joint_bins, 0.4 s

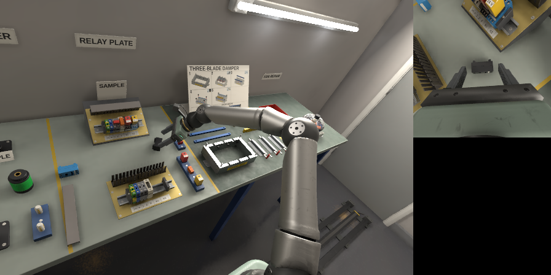R joints 42 55 51 87 -3 36 -68, 694 14 54, 34 55 -77, 85 -53 0, 74. Torso joints 476. Camera 95 368 696, 54 -55 -64, -51 -82 26

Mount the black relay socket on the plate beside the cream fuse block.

120 138 122 127 125 116 128 172 128
